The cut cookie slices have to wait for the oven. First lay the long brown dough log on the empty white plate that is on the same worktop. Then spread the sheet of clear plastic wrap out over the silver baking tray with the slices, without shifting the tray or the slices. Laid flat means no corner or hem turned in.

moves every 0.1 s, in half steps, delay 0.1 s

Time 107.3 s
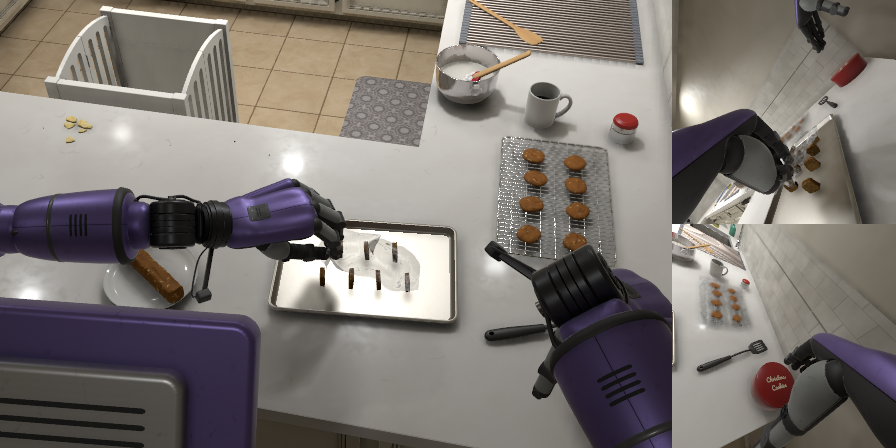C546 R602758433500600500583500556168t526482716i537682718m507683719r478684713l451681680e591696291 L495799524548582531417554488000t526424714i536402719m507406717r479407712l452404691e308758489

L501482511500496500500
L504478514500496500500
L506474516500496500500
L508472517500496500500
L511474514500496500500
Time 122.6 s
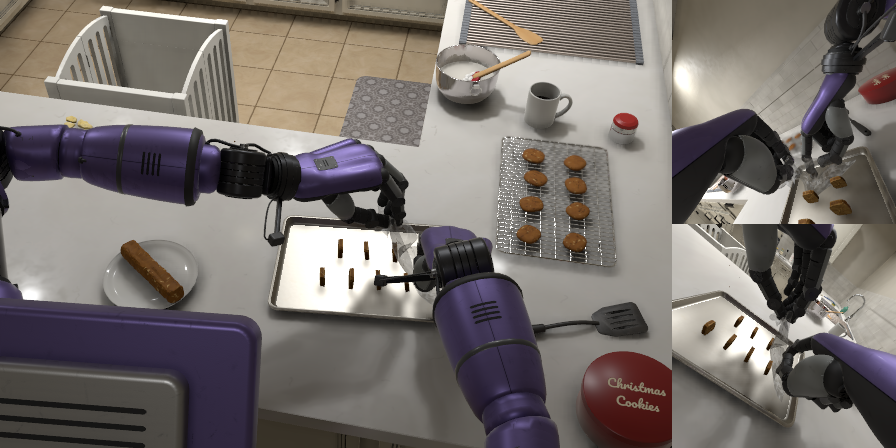C546 R550813506500600505510495599000t557637666i550692712m510570612r483566603l462565596e555734346 L526783532547587516418550472000t526424714i536402719m507405717r479408712l452404691e339722508

hold
hold
hold
R497494495
R499494496
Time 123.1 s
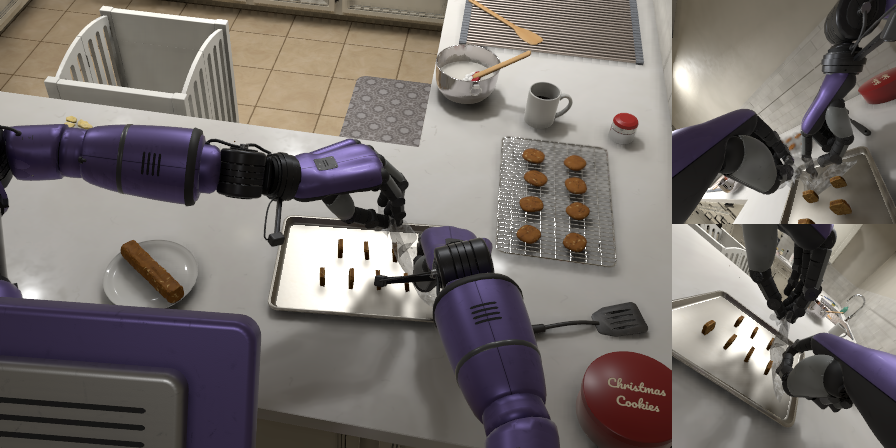C546 R550813506500600505510495599000t557637666i550692712m510570612r483566603l462565596e555734346 L526783532547587516418550472000t526424714i536402719m507405717r479408712l452404691e339722508

hold
hold
hold
hold
hold
R495500494
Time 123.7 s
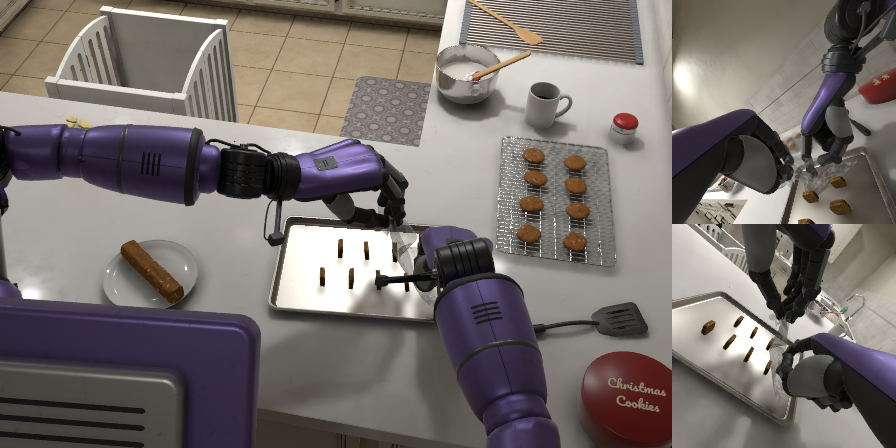C546 R550812506500600505510495599000t557637666i550692712m510570612r483566603l462565596e555734346 L526783532547587516418550472000t526424714i536402719m507406717r479408712l452404691e339722508

R495504494
R493508494
R494506492501502498500
R493504489
R495500490
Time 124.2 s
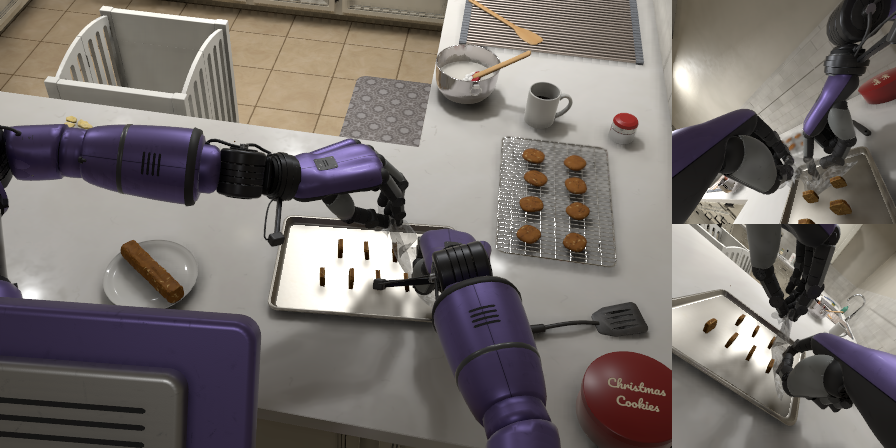C546 R550815505500600505511495599000t557637666i550692712m510570612r483566603l462565596e556734345 L526783532547587516418550472000t526424714i536402719m507406717r479408712l452404691e339722508

R496500493
R495500494
R497500495
R497500495
R499500498
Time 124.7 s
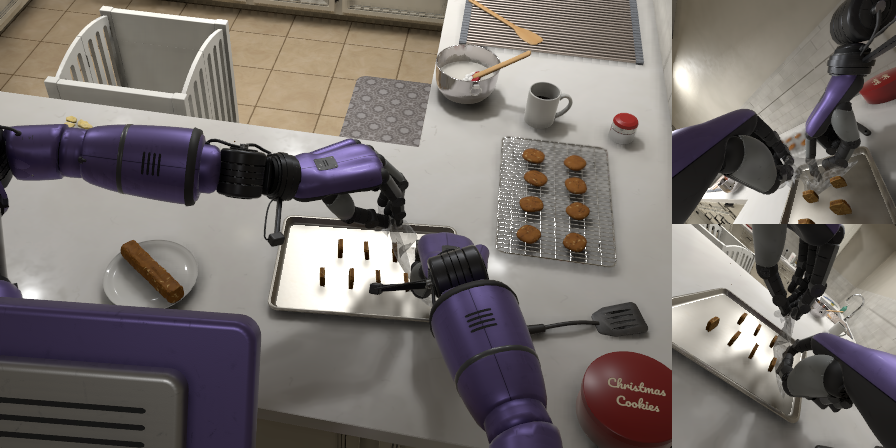C546 R549815504501600506511494599000t557637666i550692712m510570612r483566603l462565596e557734344 L526783532547587516418550472000t526424714i536402719m507406717r479408712l452404691e339722508

hold
R497500497
R495500496
hold
hold
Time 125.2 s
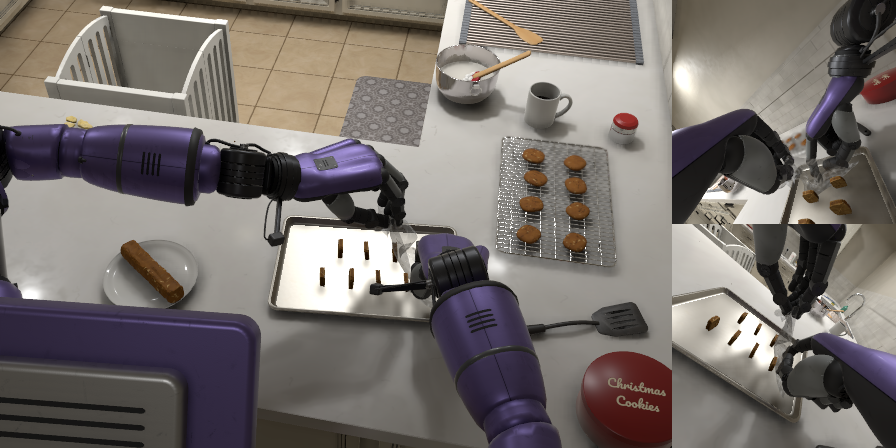C546 R549816504501600505511495599000t557637666i550692712m510570612r483566603l462565596e557734345 L526783532547587516418550472000t526424714i536402719m507405717r479408712l452404691e339722508

R499498498
hold
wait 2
L496496499500498500500
R497498497 L491496495499496504500
L486498492498492508500
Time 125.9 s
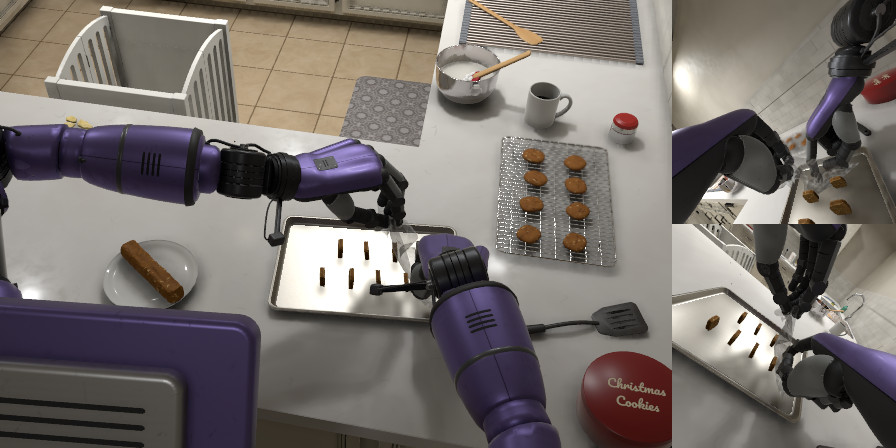C546 R549816504501600505511495599000t557637666i550692712m510570612r483566603l462565596e557734345 L526783532547587516418550472000t526424714i536402719m507406717r479408712l452404691e339722508

L478496489495484511500
L470496487494478515500
R497500497i500500501 L467500484493478517500
L469504485492480519500
L473508486493482517500
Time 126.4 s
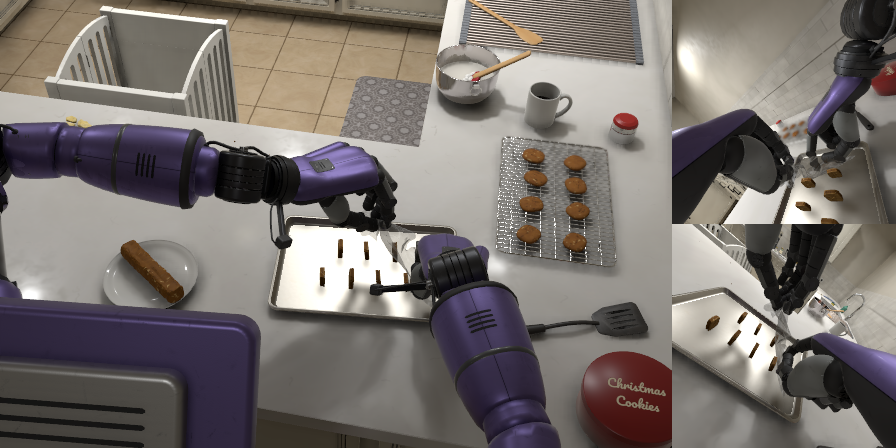C546 R549817504501600505511495599000t557637666i551693712m510570612r483566603l462565596e557735345 L519783530536591518419540457000t526424714i536402719m507405717r479408712l452404691e340719508

R499498496 L477512487493484517500
L479514487494486515500
Ri500498500 L480510490494486513500
L483506493495490511500
L487504494496494507500
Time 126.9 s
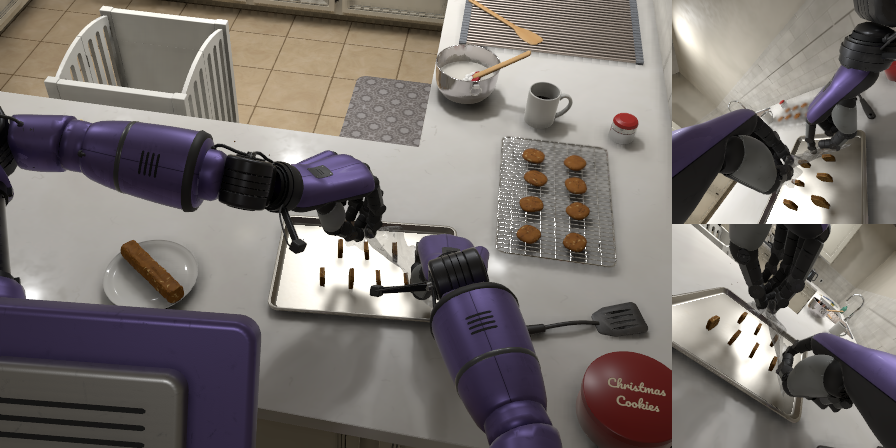C546 R549817504501600506511494599000t557637666i551693712m510570612r483566603l462565596e557735344 L512787527523596516424528442000t526424714i536402719m507405717r479408712l452404691e344714508

R497500497
Ri499499501
R497498497
L498498499499500502500
hold
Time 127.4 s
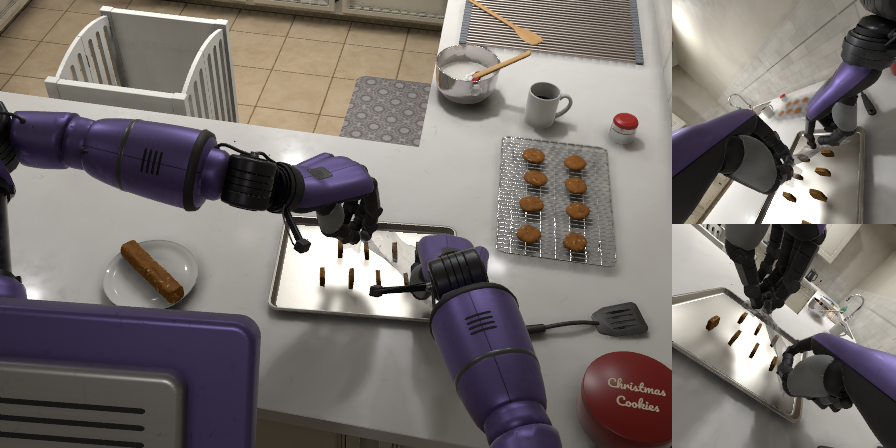C546 R549817504501600506511494599000t557637666i550692713m510570612r483566603l462565596e558735344 L511788526519597515424525439000t526424714i536402719m507405717r479408712l452404691e346712508

hold
hold
hold
R499492498
R499484498i500498500 L496498499
R499470496i501499500 L492500498
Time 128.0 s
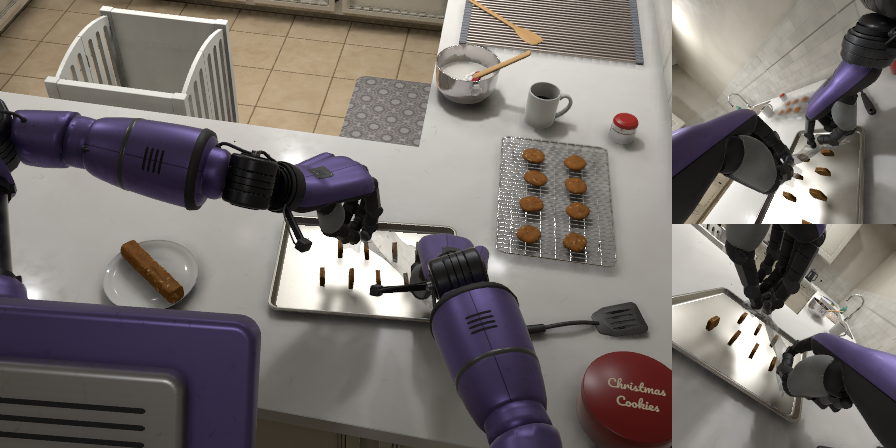C546 R549816504501600506511494599000t557637666i550692713m510570612r483566603l462565596e557735344 L511788526519597515424524439000t526424714i536402719m507405717r479408712l452404691e346712508

R498458493i501501499 L491504495499500502500e527492506
R504448487 L485510494497500503500e526494505
R513446479 L483514493496502505500e519494506
R524442469 L481516494496502505500
R528438460 L479518494496502505500
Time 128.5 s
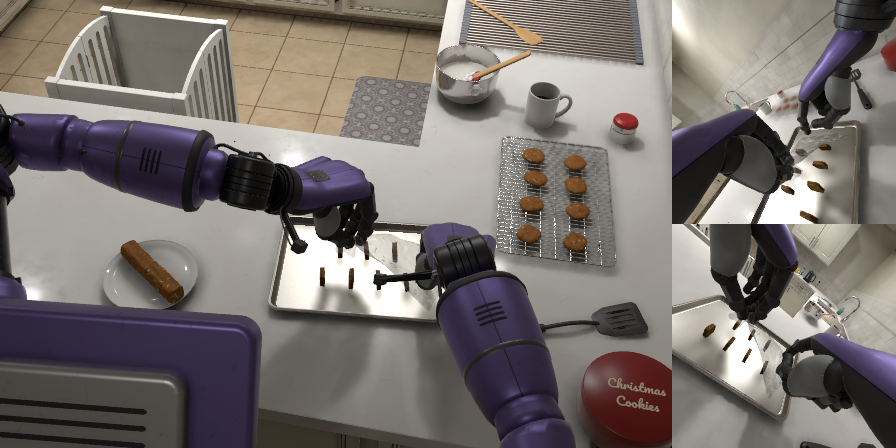C546 R551805501501600506511494599000t557637666i551692712m510570612r483566603l462565596e560729342 L508791525516598513423521439000t526424714i536402719m507405717r479408712l452404691e345714508

R533436453 L481518492496502505500
R534436454 L483516493494502505500
R534438454 L485516495496502505500
R534438454 L485516495496500505500
R534440456 L487514494496500505500
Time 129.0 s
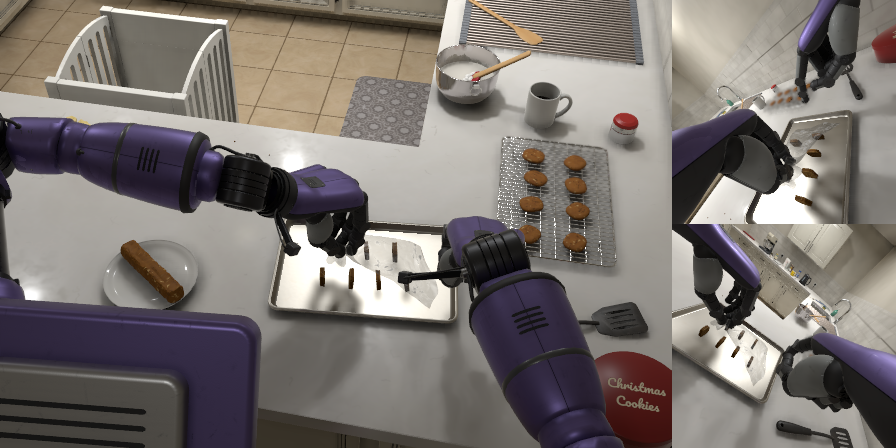C546 R560788490502600507511492599000t557637666i551692712m510570612r483566603l462565596e571719330 L503797524512599509421515440000t526424714i536402719m507405717r479408712l452404691e343716508

R531444459 L489512495496502505500
R522456469 L490510497
R513472479 L492506498499500502500
R505488491 L494502498
R501494496
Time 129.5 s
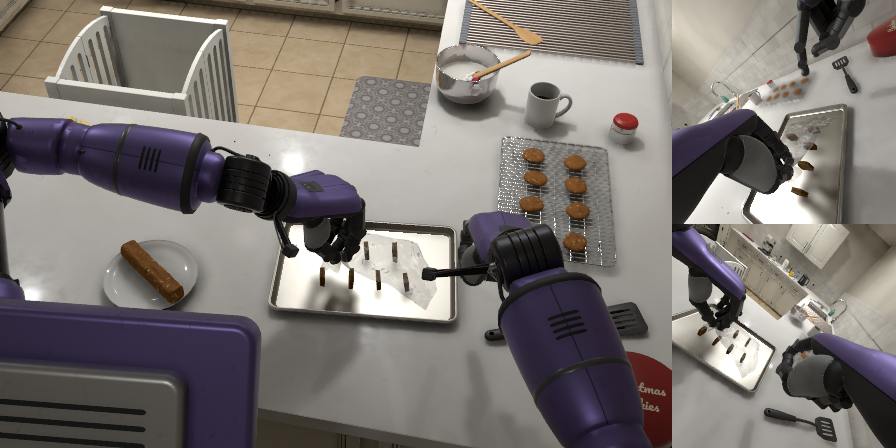C546 R567777482501600507511493599000t557637666i551692712m510570612r483566603l462565596e578713322 L501800523509599507420511440000t526424714i536402719m507405717r479408712l452404691e343716508

R499498498
hold
hold
hold
hold
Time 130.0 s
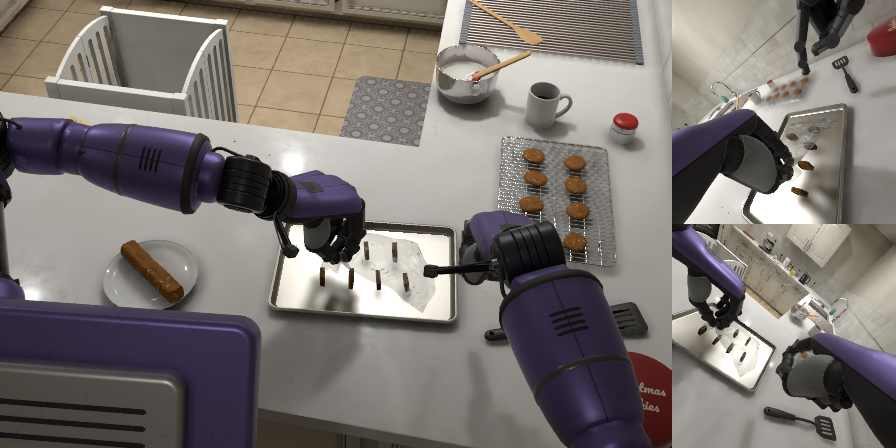C546 R567777481501600505511495599000t557637666i551692712m510570612r483566603l462565596e577713322 L501800523508599507420511440000t526424714i536402719m507405717r479408712l452404691e343716508

hold
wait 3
L492496498
L488496497
L484498497498500499500
L480498496
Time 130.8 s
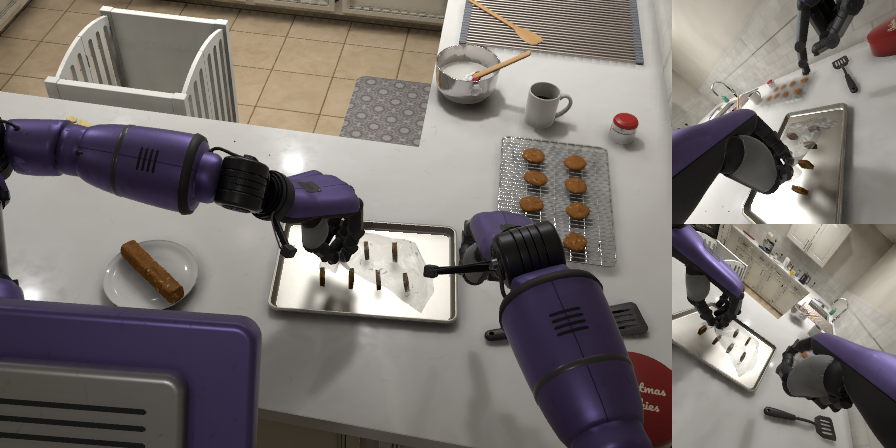C546 R567777481501600505511495599000t557637666i551692712m510570612r483566603l462565596e577713322 L500800523509599507420511440000t526424714i536402719m507405717r479408712l452404691e342716508

L482498497
L486498498t503485495
Lt502494498i500507497m500498500r499495501l500495501
Lt501512501i500495499m500489501r500488500l499488501
Lt501524503i500487500m500483502r500484500l497482500
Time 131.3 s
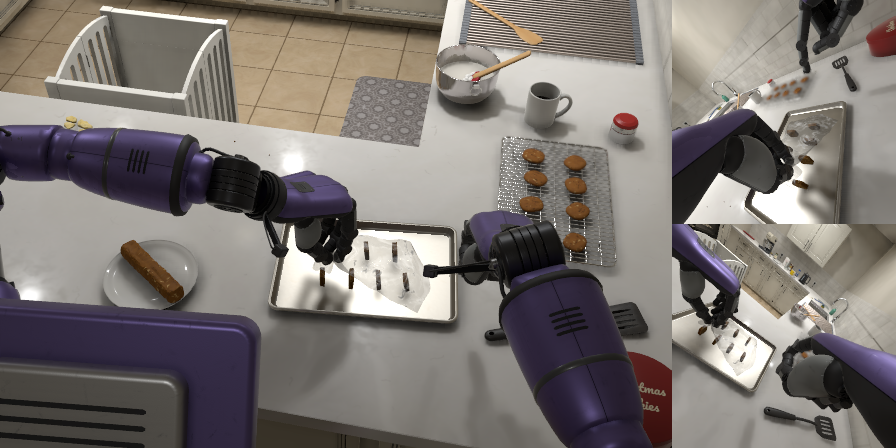C546 R567777482501600505511495599000t557637666i551692712m510570612r483566603l462565596e577713322 L497800522509599506420511440000t526424714i537402719m507404717r478404713l452401691e338720507

Lt501526504i500485501m500486502r500485500l500485500
Lt500514502
Li500497500m500498500
hold
L497496497t500503500i500498500m500497500r500497500l500497500
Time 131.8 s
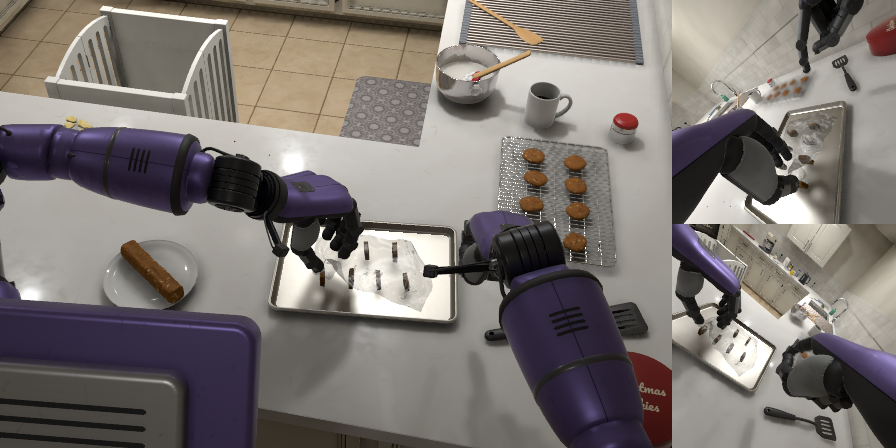C546 R567777482501600505511495599000t557637666i551692712m510570612r483566603l462565596e577713322 L497800523509599506420511440035t527449718i537387719m507388719r478387713l451383691e338719507

L497488497t500511500i500489500m500489500r500488500l500489500
L496478499t500512500i500488500m500488500r500488500l500488500
L498464499
L496450499
L489440495502502499500
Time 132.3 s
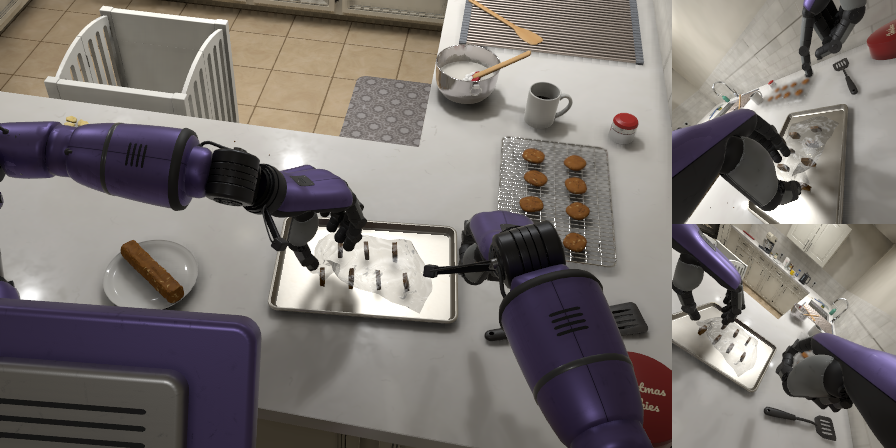C546 R567777482501600505511495599000t557637666i551692712m510570612r483566603l462565596e577713322 L497794522509599506420511440060t526461717i537375719m507375719r478374713l451371691e338719506

L478436491503502497500t500503500i500497500m500497500r500497500l500497500
L463432485507504492500t500510500i500490500m500490500r500490500l500490500
L449428483510504488500
L440428478510504486500
L438430476508506486500
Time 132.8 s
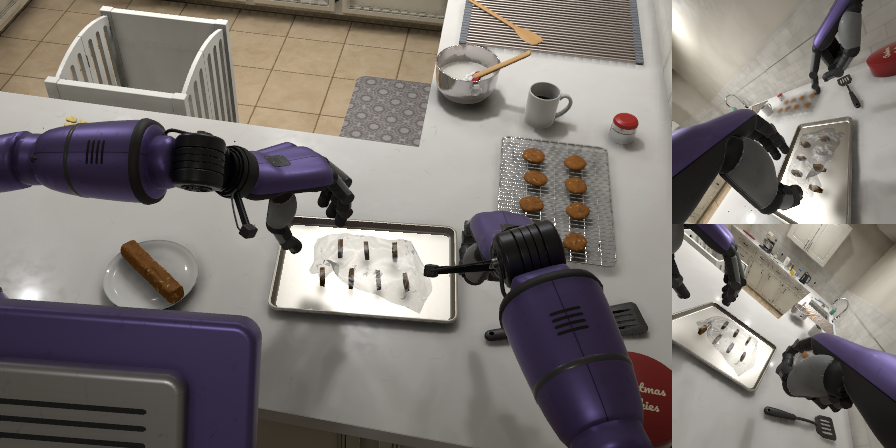C546 R567778481501600505511495599000t557637666i551692712m510570612r483566603l462565596e577713322 L489776520518597513421522443079t526470717i537366719m507365719r478365713l451361691e327728503

L442434477508506488500
L447438480507506490500e478540483
L459452484506504493500
L472470488502504499500
L487486494499502502500
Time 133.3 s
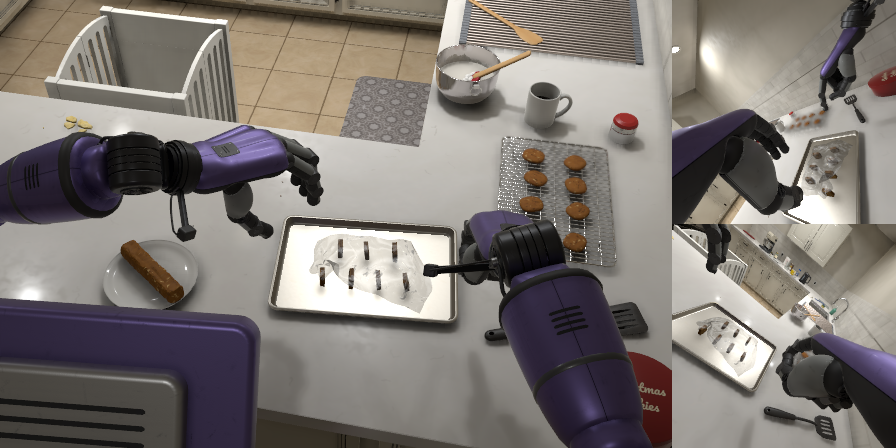C546 R567777481501600505511495599000t557637666i551692712m510570612r483566603l462565596e577713322 L477760515532592521423538450080t526471717i537365719m507365719r478364713l451361691e313754494

L496494499
R499498498
hold
hold
hold
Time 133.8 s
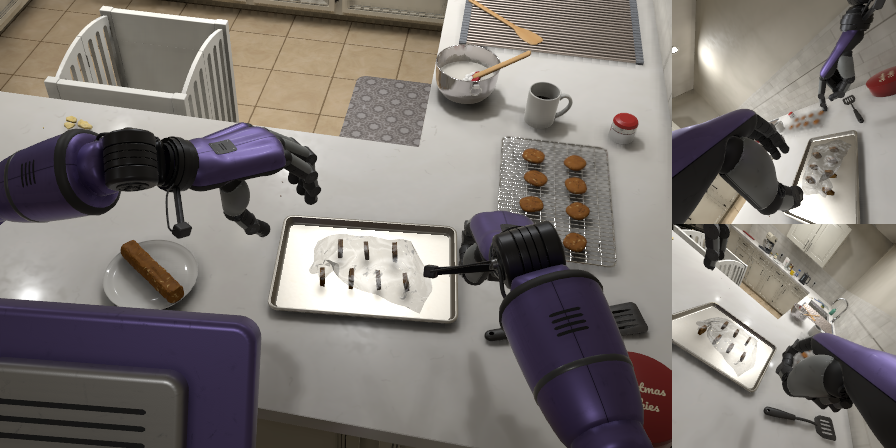C546 R567777481501600505511495599000t557637666i551692712m510570612r483566603l462565596e577713322 L476759515531593520422537450080t526471717i537365719m507365719r478364713l451361691e313754494

hold
hold
hold
hold
hold
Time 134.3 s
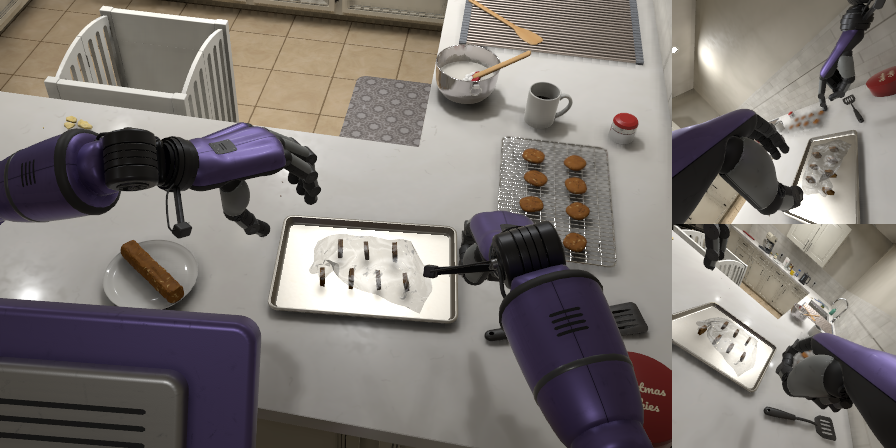C546 R567777481501600505511495599000t557637666i551692712m510570612r483566603l462565596e577713322 L476759515531593520422537450080t526471717i537365719m507365719r478364713l451361691e313754494

hold
hold
hold
hold
hold
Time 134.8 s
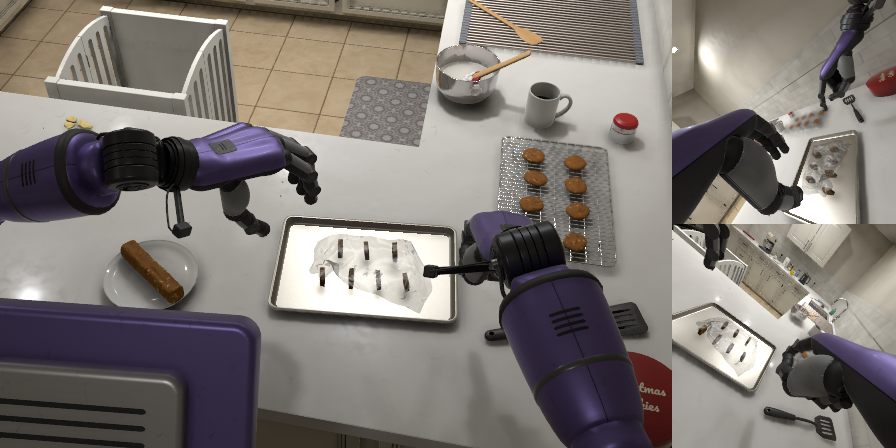C546 R567777481501600505511495599000t557637666i551692712m510570612r483566603l462565596e577713322 L476759515531593520422537450080t526471717i537365719m507365719r478364713l451361691e313754494

done
